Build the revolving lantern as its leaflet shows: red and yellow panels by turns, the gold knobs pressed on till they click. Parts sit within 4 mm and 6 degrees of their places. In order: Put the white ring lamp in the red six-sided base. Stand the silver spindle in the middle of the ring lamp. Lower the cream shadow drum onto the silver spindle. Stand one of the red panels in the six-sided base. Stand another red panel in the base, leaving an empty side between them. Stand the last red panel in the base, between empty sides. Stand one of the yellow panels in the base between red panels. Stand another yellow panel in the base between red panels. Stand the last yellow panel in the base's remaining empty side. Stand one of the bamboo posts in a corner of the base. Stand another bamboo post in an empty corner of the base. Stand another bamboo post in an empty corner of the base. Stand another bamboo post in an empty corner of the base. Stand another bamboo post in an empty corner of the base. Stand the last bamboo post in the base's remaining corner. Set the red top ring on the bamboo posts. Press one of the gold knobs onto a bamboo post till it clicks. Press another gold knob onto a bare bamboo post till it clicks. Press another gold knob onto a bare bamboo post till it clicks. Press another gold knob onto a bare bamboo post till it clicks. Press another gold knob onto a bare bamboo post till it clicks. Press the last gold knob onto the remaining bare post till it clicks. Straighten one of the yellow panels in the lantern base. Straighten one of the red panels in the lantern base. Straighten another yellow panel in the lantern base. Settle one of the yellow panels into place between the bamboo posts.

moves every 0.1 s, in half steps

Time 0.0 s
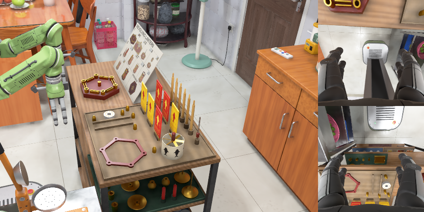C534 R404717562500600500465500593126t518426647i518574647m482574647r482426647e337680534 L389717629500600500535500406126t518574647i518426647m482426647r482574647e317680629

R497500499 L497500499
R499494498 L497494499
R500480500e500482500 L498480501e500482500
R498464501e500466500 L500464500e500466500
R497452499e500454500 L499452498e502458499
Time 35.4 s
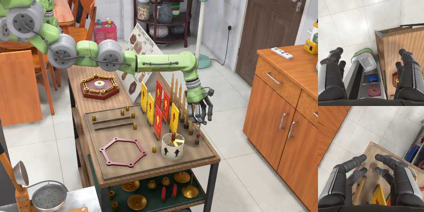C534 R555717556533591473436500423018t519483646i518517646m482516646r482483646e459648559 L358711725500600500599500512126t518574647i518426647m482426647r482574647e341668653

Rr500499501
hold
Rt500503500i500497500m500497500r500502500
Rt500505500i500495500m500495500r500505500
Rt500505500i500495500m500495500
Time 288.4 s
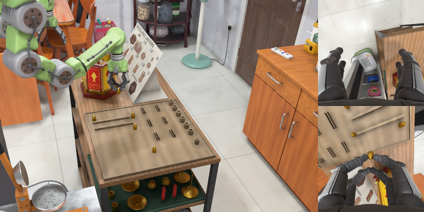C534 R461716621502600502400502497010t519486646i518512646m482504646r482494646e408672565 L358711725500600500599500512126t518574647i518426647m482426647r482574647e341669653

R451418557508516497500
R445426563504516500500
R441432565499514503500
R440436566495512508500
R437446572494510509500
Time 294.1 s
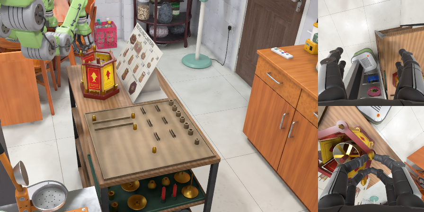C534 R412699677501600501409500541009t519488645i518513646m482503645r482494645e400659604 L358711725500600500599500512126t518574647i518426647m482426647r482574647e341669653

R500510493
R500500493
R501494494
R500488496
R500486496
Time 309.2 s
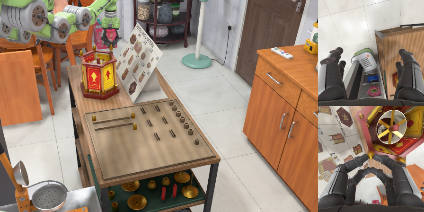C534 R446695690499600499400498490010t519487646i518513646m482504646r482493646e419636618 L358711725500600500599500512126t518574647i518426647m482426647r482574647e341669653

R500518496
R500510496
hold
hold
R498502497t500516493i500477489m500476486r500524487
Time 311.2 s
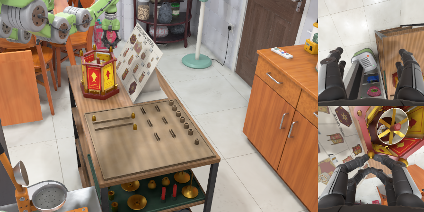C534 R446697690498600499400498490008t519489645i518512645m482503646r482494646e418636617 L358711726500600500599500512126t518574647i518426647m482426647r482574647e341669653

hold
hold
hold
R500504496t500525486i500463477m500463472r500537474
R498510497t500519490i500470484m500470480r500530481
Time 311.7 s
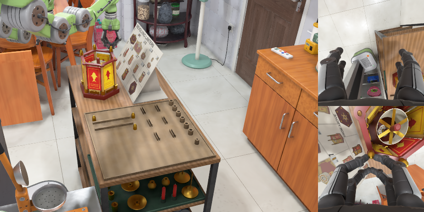C534 R446697690499600499400498491008t519489645i518512645m482503646r482494646e419636617 L358711726500600499599500512126t518574647i518426647m482426647r482574647e341669653

R497508495t500516492i500475487m500474484r500525485
Rt500514494i500478490m500477487r500522488
R500498496t500512495i500481492m500480489r500520490
Rt500511495i500483493m500482490r500518491
Rt500511496i500484494m500483491r500517492
Rt500508497i500488496m500487494r500512495
Rt500503499i500496498m500495498r500504498
R500494496t500500499i500500499m500501500r500500499
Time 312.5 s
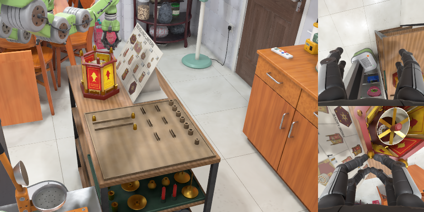C534 R446698690499600499400499491011t519487646i518513646m482504647r482492647e419637618 L358711725500600500599500512126t518574647i518426647m482426647r482574647e341669653

R500480496t500499500i500501500r500499500
R499466494t500498500i500501500m500502500r500499500e499482498 Le502502503
R499468479502502499500t500495500i500504500m500506499r500494500
R498474459503504498500t500490500i500510500m500516499r500487499
R496480429502508499500m500516500r500487500
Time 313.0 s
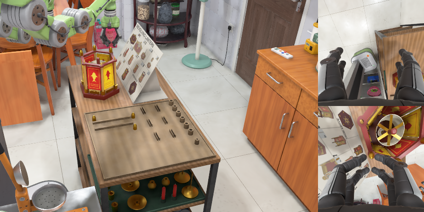C534 R446692686499600501400500492021t519481646i518518646m482511646r482486646e418638613 L358711726500600499599500512126t518574647i518426647m482426647r482574647e341669653

R494484407498512501500t500496500i500505500
R491496395497516502500
R486504391496518500500
R483506390499518498500
R483506390503518498500
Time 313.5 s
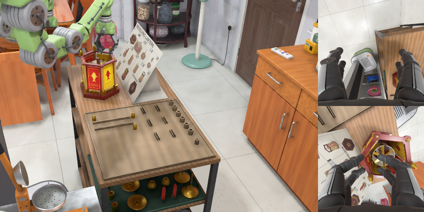C534 R444691662500600502400500505030t519477646i518523646m482522647r482477647e412651591 L358711725500600499599500512126t518574647i518426647m482426647r482574647e341669653

R483516390507516496500e463538398 Le501502502
R483528393507510496500
R483542397503506498500
R484552402500504500500
R482558407496502500500
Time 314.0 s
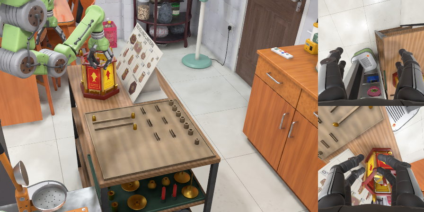C534 R440699632504600509401503515030t519477646i518523646m482523647r482477647e401663564 L358711725500600500599500512126t518574647i518426647m482426647r482574647e341669653

R483564412492502503500
R482570415490502504500
R481572417492500505500
R486574421495502503500
R491576425
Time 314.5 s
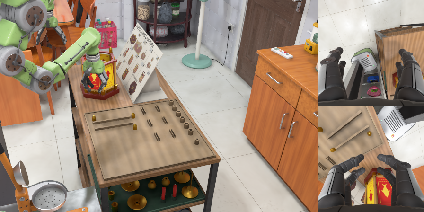C534 R436718610501600503401501517030t519477646i518523646m482523647r482477647e391671546 L358711725500600499599500512126t518574647i518426647m482426647r482574647e341669653

R494578438497502499500
R496574455
R499562475498500501500
R500548488497498502500
R500530496
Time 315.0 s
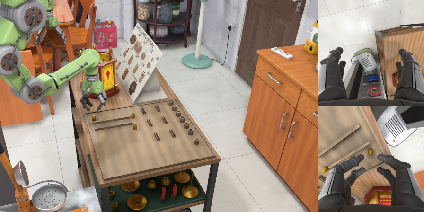C534 R435736600500600500401500517030t519477646i518523646m482523647r482477647e386676540 L358711725500600500599500512126t518574647i518426647m482426647r482574647e341669653

R501514497
R498506497
R498504497
hold
hold
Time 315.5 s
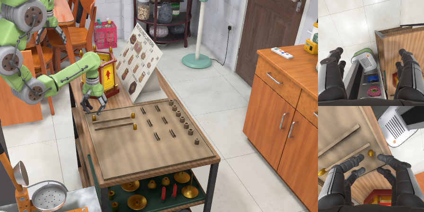C534 R435739599500600500401500516030t519477646i518523646m482523647r482477647e386677540 L358711725500600500599500512126t518574647i518426647m482426647r482574647e341669653

hold
hold
hold
R498500501
hold
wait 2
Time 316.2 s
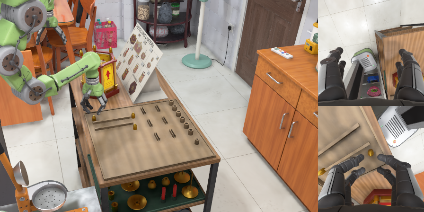C534 R435739600500600500401500516030t519477646i518523646m482523647r482477647e386677540 L358711725500600500599500512126t518574647i518426647m482426647r482574647e341669653

R500512500
R498524501
R498528501
R500524500
R499514498
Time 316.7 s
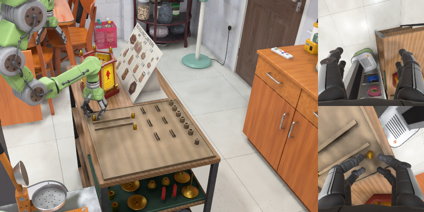C534 R435745601500600500401500516030t519477646i518523646m482523647r482477647e386678541 L358711725500600500599500512126t518574647i518426647m482426647r482574647e341669653

hold
hold
Rt500502501i500498501m500497500r500503500
Rt500504501i500496501m500495500r500505500
Rt500504500i500496500m500495500r500505500
Rt500506500i500494500m500495500r500505500
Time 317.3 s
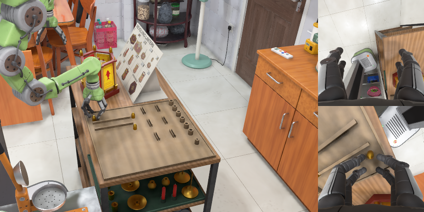C534 R435745601500600500401500516024t519480647i518520647m482519647r482481647e386678541 L358711725500600500599500512126t518574647i518426647m482426647r482574647e341669653

Rt500506500i500494500m500495500r500505500
Rt500505500i500495500m500495500r500505500
Rt500506500i500494500m500495500r500505500
Rt500501500i500499500m500495500r500505500
Rm500495500r500505500
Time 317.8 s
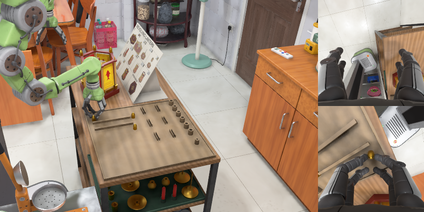C534 R435745601500600500401500516013t519486647i518515647m482513647r482487647e386678541 L358711725500600500599500512126t518574647i518426647m482426647r482574647e341669653

Rm500494500r500505500
Rm500494500r500505500
Rt500502499i500498499m500497500r500503500
Rt500507497i500490496m500493496r500507496
Rt500512495i500483493m500486492r500514492
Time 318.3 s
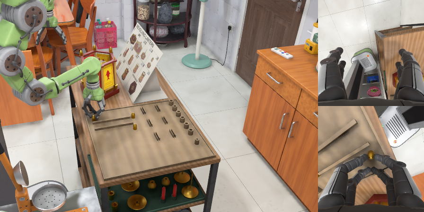C534 R435745601500600500401500516013t519486647i518515647m482506647r482493647e386678541 L358711725500600500599500512126t518574647i518426647m482426647r482574647e341669653

R499496498t500515493i500478490m500482489r500518489
R499482498r500517491
R494466501i500480491m500483491
R478450514498500501500
R460440527498502501500
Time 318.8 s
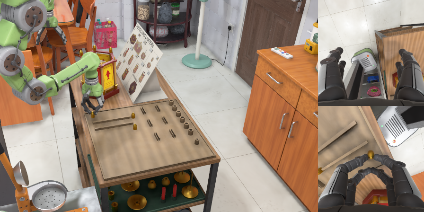C534 R433738602500600500401500517010t519487646i518513646m482505645r482494645e386677540 L358711725500600500599500512126t518574647i518426647m482426647r482574647e341669653

R447432540497506502500
R441428549493508504500
R443428557493510504500
R450428564495510503500
R460426568498510501500
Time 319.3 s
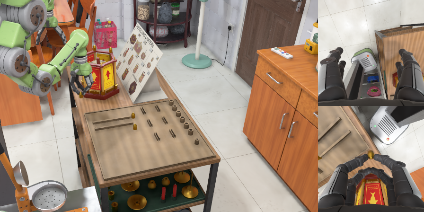C534 R419719616499600495403500524010t519488646i518513646m482505645r482494645e392672548 L358711725500600500599500512126t518574647i518426647m482426647r482574647e341669653

R469424571502510499500
R481422571506512499500
R492422571506514499500
R503426576504512500500
R509436579503510501500
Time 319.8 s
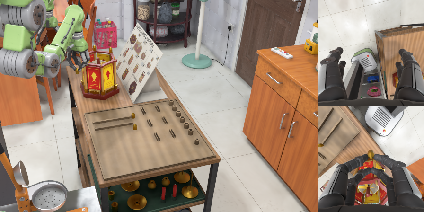C534 R415699636500600498406501535010t519488646i518513646m482505645r482494645e396661566 L358711725500600500599500512126t518574647i518426647m482426647r482574647e341669653

R516450579503510501500
R520466574503510501500
R518480559504508500500
R512492542
R505502520
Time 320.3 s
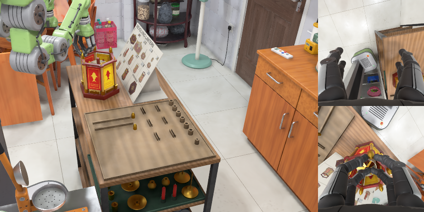C534 R418691654499600499409500541010t519488646i518513646m482505645r482494645e401655584 L358711726500600500599500512126t518574647i518426647m482426647r482574647e341669653

R502506503
R500506496
R500504496
R500504496
hold
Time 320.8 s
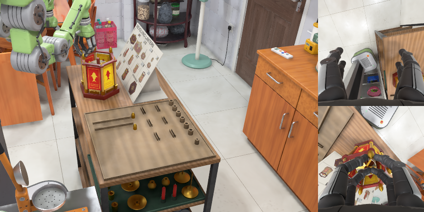C534 R419692655500600500409500541010t519488646i518513646m482505645r482494645e401656585 L358711725500600500599500512126t518574647i518426647m482426647r482574647e341669653

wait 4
R500498496
R500498496
hold
hold
R502498499503502501500 L501496497
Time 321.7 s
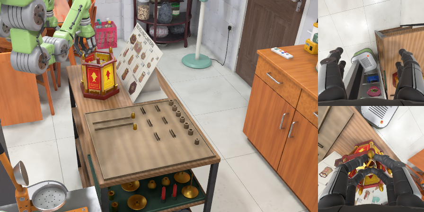C534 R419693655500600500409500541010t519488646i518513646m482505645r482494645e401656585 L358711725500600500599500512126t518574647i518426647m482426647r482574647e341669653

R503500501504502502500
R503502501504500502500
R502504499e501496497
R500508496
R500514496
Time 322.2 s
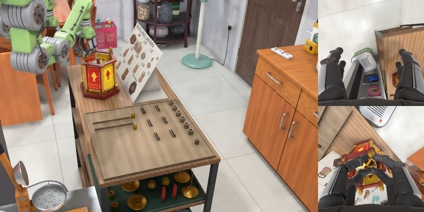C534 R420694656498600502409498542010t519488646i518513646m482505645r482494645e401657584 L358711726500600500599500512126t518574647i518426647m482426647r482574647e341669653

R498518497 L498498497
R499518498e498504497
R499510498
hold
R500500496
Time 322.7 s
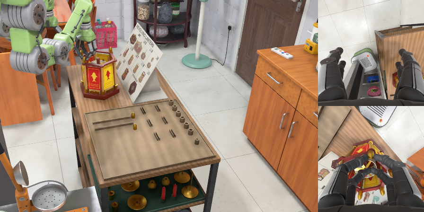C534 R419697656498600502409498542010t519488646i518513646m482505645r482494645e401658583 L358711725500600500599500512126t518574647i518426647m482426647r482574647e341669653

R500500496
hold
hold
R499500498
hold
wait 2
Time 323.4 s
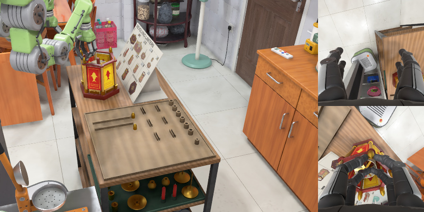C534 R419698656498600502409498542010t519488646i518513646m482505645r482494645e401658583 L358711725500600500599500512126t518574647i518426647m482426647r482574647e341669653

R501502497t500522489i500468482m500473482r500527483
R501506497t500531481i500456469m500461469r500539469
R500510496t499532480i500456468m500460468r500540468
R500514496m500461468
R500520496
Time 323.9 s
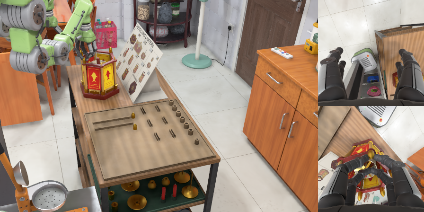C534 R419699656498600503409497542008t518489645i518513646m482504645r482495645e401659583 L358711725500600500599500512126t518574647i518426647m482426647r482574647e341669653

R499522494t500530481
R499522494
hold
hold
hold
R503510493
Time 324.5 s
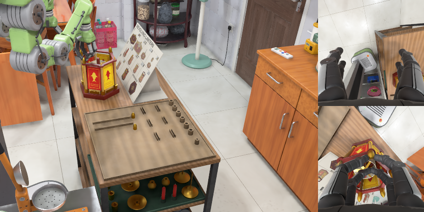C534 R419699656498600502409497542008t518489645i518513645m482504645r482495645e401659584 L357711725500600500599500512126t518574647i518426647m482426647r482574647e341669653

R501500494
R501494494
R500488496
R500486496t501529483i500459472m500463472r500537472
R498490497t501523488i500466480m500470480r500530480
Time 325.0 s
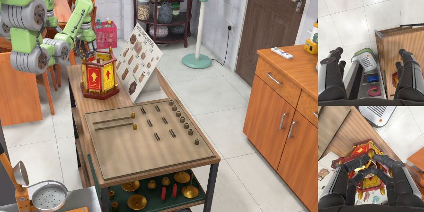C534 R420697656498600502409497542008t518489645i518512646m482504645r482495645e401658583 L358711726500600499599500512126t518574647i518426647m482426647r482574647e341669653

Rt500517492i500474487m500478487r500522487
Rt500515493i500478490m500481490r500519490
R501496497
hold
hold
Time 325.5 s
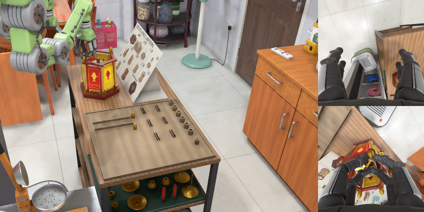C534 R420697656498600502409498542009t518488646i518513646m482505645r482495645e401658583 L358711726500600499599500512126t518574647i518426647m482426647r482574647e341669653

hold
R498506497t500514494i500480491m500483491r500517491
R498512497t500511495i500484493m500487493r500513493
R500510496t500509496i500487495m500489495r500510495
Rt500508497i500489496m500491496r500509496
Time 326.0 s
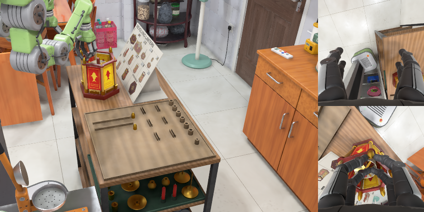C534 R419698656499600502409498542010t518488646i518513646m482505645r482494645e401659583 L358711725500600500599500512126t518574647i518426647m482426647r482574647e341669653

Rt500507498i500490497m500493497r500507497
Ri501491497m500494497r500506498
Rt500506498i500493498m500495498r500505498
R501500497t500502499i500497499m500498499r500502499
R501496497t500499500i500500499m500501500r500500499
R498482497t500499500i500501500r500499500
R501466494t500498500i500501500m500501500r500498500
R516460488498502501500t500496500i500504500m500505500r500495500e506460499
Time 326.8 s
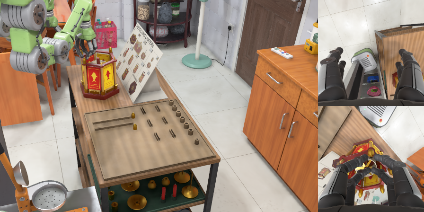C534 R420695656498600502409498542013t518486647i518515647m482507646r482492646e401657583 L358711726500600499599500512126t518574647i518426647m482426647r482574647e341669653

R534466474496504500500t500491500i500509500m500514501r500487501e512452493
R556472458494508501500m500514501r500487501e519456486
R577480445494514501500i500505500m500511500r500490501
R588492438496520500500r500495500
R590506437497522499500
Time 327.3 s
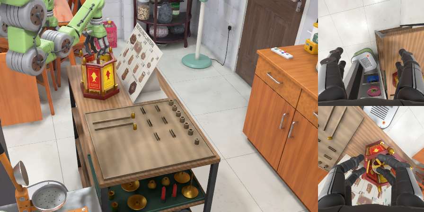C534 R436689645497600499414498551030t518477647i518523647m482522646r482478647e406648579 L358711725500600499599500512126t518574647i518426647m482426647r482574647e341669653

R590516437499520498500m500501500
R586524434502514496500
R579534434502510496500
R574542433501508497500
R568554432501508497500
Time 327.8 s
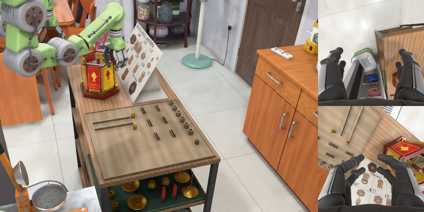C534 R460696628498600500421498562030t518477647i518523647m482523646r482477646e412654571 L358711725500600500599500512126t518574647i518426647m482426647r482574647e341669653

R562562433501510497500
R557570436501510497500e506534472
R553574441501510494500
R552582447501508497500
R550584455499504498500
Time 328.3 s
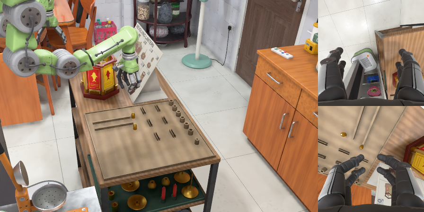C534 R476716613499600501427499568030t518477647i518523647m482523646r482477646e415663565 L358711725500600500599500512126t518574647i518426647m482426647r482574647e341669653

R539584468499498498500
R525582480499494498500
R514568489501492497500
R504550495501492497500
R499530498501494497500
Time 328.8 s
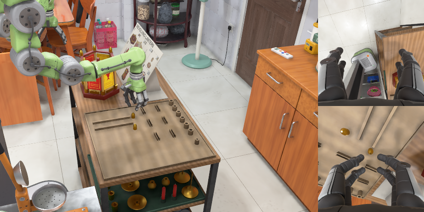C534 R483736608499600500424500565030t518477647i518523647m482523646r482477646e418669565 L358711725500600500599500512126t518574647i518426647m482426647r482574647e341669653

R497514499
R497506499
R499504498
hold
hold
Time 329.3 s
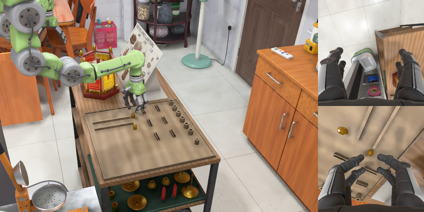C534 R482738608500600500423500564030t518477647i518523647m482523646r482477646e418670565 L358711725500600500599500512126t518574647i518426647m482426647r482574647e341669653

hold
R499512498
R499526498
R501530497
R502524499
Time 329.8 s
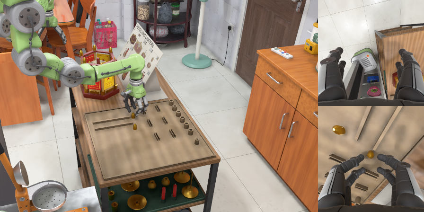C534 R483743608500600500423500564030t518477647i518523647m482523646r482477646e419671565 L358711725500600500599500512126t518574647i518426647m482426647r482574647e341669653

R499514498
hold
hold
hold
Rt500506500i500495500m500496500r500505500
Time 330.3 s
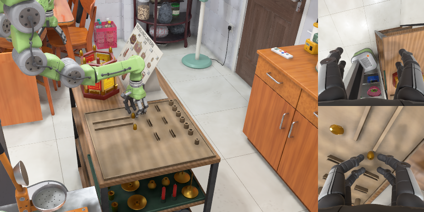C534 R483745608500600500423500564030t518477647i518523647m482522646r482478646e419672565 L358711725500600500599500512126t518574647i518426647m482426647r482574647e341669653

hold
Rt500506500i500495500m500496500
Rt500506500i500495500m500496500r500505500
Rt500505500i500495500m500496500r500505500
Rt500506500i500495500m500496500r500505500
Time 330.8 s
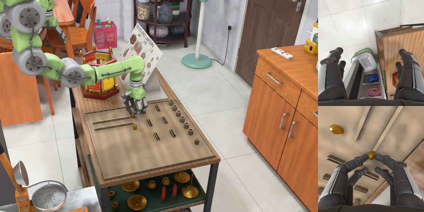C534 R483745608500600500423500564014t518486647i518516647m482516646r482485647e419672565 L358711725500600500599500512126t518574647i518426647m482426647r482574647e341669653

Rt500501500i500499500m500496500r500505500
Rt500500499m500496500r500505500
Ri500500499m500496500r500505500
Rm500496500r500505500
Rm500496500r500505500
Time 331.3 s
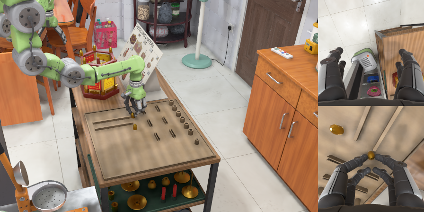C534 R483745608500600500423500564015t518486647i518517647m482511646r482492647e419672565 L358711725500600500599500512126t518574647i518426647m482426647r482574647e341669653

Rm500496500r500505500
Rm500495500r500503500
Rm500495500
Rt500503499i500495499m500496498r500505498
Rt500508497i500488496m500489494r500513494
Rt500513494i500481492m500483490r500520489
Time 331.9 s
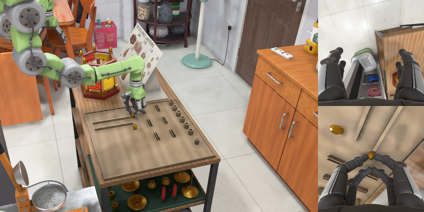C534 R483745608500600500423500564012t518487646i518515646m482507646r482496647e419672565 L358711725500600500599500512126t518574647i518426647m482426647r482574647e341669653

Rt500514494i500481492m500482490r500520489
R499490498m500482490r500520489
R498474501502498499500
R498456515502500496500i500481492m500482491
R494444536502506499500
